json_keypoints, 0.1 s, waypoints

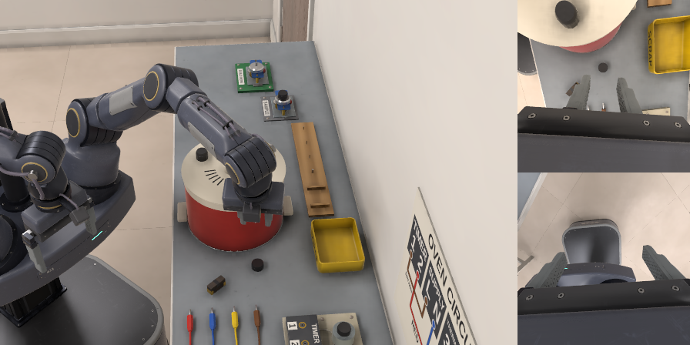R 357 -121 182, 0 0 -100, 0 -100 0, 110. L 584 166 171, -17 27 -95, 85 53 0, 38. Base. Camera 1182 -567 1164, -46 57 -68, 78 63 0
{"right": {"points": [357.4, -121.1, 302.3, 357.3, -56.2, 182.3, 357.3, -186.2, 182.4]}, "left": {"points": [604.3, 134.4, 285.3, 608.7, 181.8, 171.4, 559.7, 150.9, 171.4]}, "base": [0.0, 0.0, 0.000]}

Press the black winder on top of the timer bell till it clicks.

{"right": {"points": [357.5, -121.1, 302.3, 357.4, -56.1, 182.3, 357.4, -186.1, 182.3]}, "left": {"points": [610.5, 127.5, 233.4, 614.7, 175.3, 119.7, 565.8, 144.1, 119.5]}, "base": [0.0, 0.0, -0.001]}
